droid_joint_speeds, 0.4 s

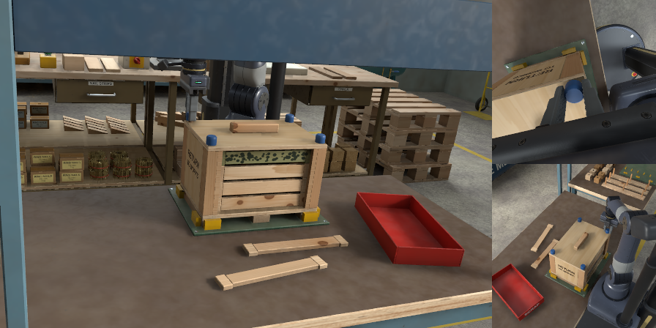R joints 52 7 104 0 69 -143, 255 -250 244, 1 0 -100, -100 0 -1, 26. Torso joints 481. Base. Camera 1649 -642 635, -87 36 -34, 35 93 10

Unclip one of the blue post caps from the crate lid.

[0.00, -0.05, -0.08, 0.00, 0.13, 0.00, 0.88, 0.000, 0.000, 0.000, 0.000]
